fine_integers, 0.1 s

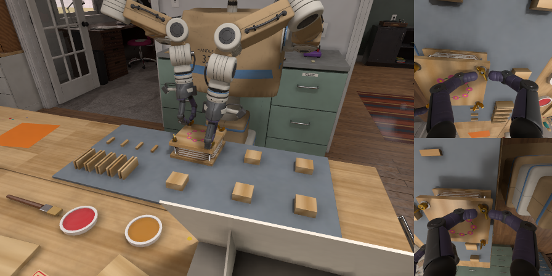R 317 -76 79, 7 12 -99, -100 7 -6, 18, tips 0 -18 130, 0 17 130. L 442 38 80, 7 -12 -99, 99 10 6, 18, tips 0 17 130, 0 -17 131. Base. Camera 1066 228 482, -82 -26 -50, -30 95 0
31697,-7590,7882,-20571,21926,610,1795,0,-1767,12991,0,1688,13034,44195,3825,8010,20206,22295,-616,1760,0,1743,13022,0,-1677,13054,0,0,0

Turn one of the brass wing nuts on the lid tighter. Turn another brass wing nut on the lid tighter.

31712,-7505,7153,-18265,23924,880,1836,0,-1785,13002,0,1715,13048,44223,3881,7374,22299,20085,-462,1748,0,1735,13022,0,-1728,13119,16,16,0
